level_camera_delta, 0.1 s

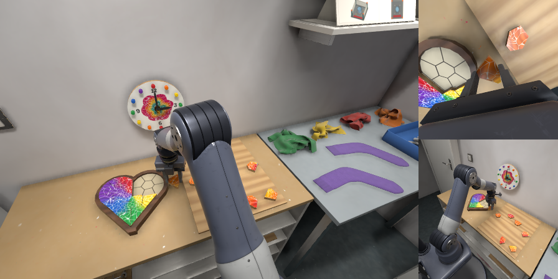R -149 632 516, 1 100 -1, 100 -1 1, 46. Base. Camera 709, 0 63 78, 100 0 0

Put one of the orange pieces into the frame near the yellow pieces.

R454504501501525500491 B500500500
